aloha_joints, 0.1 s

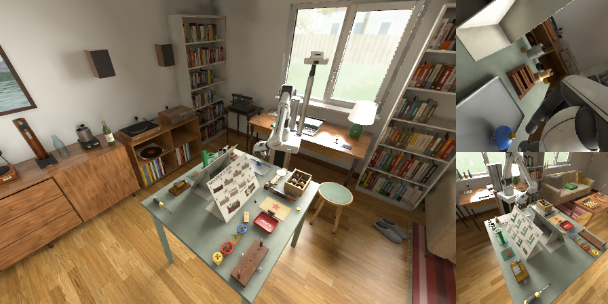R joints -3 21 119 -62 89 87, 416 -108 100, -40 2 -92, -14 -99 4, 4, tips 21 48 177, 22 85 178, 9 62 106, -14 57 94, -30 55 85. Torso joints 581. Base. Camera 1767 191 1064, -76 -34 -56, -40 92 -1
[-0.048, 0.360, 2.074, -1.080, 1.559, 1.522, 0.03, 0.021, 0.048, 0.177, 0.022, 0.085, 0.178, 0.009, 0.062, 0.106, -0.014, 0.057, 0.094, -0.030, 0.055, 0.085, 0.581, 0.000, 0.000, 0.000]

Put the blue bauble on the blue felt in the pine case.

[-0.038, 0.397, 2.075, -1.075, 1.514, 1.561, 0.03, 0.021, 0.049, 0.177, 0.022, 0.085, 0.178, 0.008, 0.062, 0.106, -0.014, 0.058, 0.093, -0.030, 0.055, 0.085, 0.581, 0.000, 0.000, 0.000]
